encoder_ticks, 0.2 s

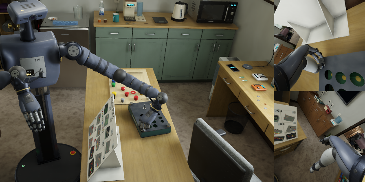R joints 86 29 -70 116 59 -94 65, 501 -33 352, 0 0 -100, 97 26 0, 96, tips 15 -12 123, 21 106 124, 4 106 125, -13 107 122, -28 104 102. L joints 24 55 -5 50 88 -94 -104, 441 560 69, 1 0 -100, -28 96 0, 12, tips 22 -32 124, 26 -63 126, 5 -55 124, -10 -43 56, -22 -42 51. Torso joints 768. Base. Camera 1470 -31 1130, -74 37 -55, 41 91 7
3021,2380,1249,3371,2721,983,2791,96,15,-12,123,21,106,124,4,106,125,-13,107,122,-28,104,102,2316,2678,1994,2614,3048,980,866,12,22,-32,124,26,-63,126,5,-55,124,-10,-43,56,-22,-42,51,768,0,0,2048

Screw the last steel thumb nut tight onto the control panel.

3021,2383,1251,3376,2722,983,2792,96,15,-12,123,21,106,124,4,106,125,-13,107,122,-28,104,102,2384,2668,1939,2562,3017,917,763,0,12,-64,110,20,-42,118,5,-46,119,-11,-43,56,-21,-42,51,768,0,0,2048
